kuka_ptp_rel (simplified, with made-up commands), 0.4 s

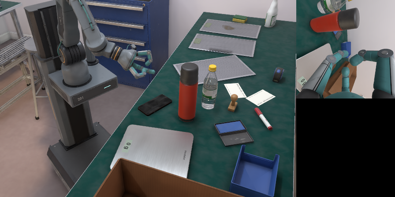R joints 2 10 128 -60 -45 96, 573 132 1123, 69 57 -44, 67 -26 70, 9, tips 0 0 147, 16 10 109, -17 9 108. Torso joints 497. Camera 1374 -507 1745, -64 49 -60, 63 78 -3

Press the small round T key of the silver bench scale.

PTP_REL {A1 7.62, A2 7.92, A3 -9.97, A4 -20.04, A5 -2.65, A6 -8.24}
GRIP(9.6)
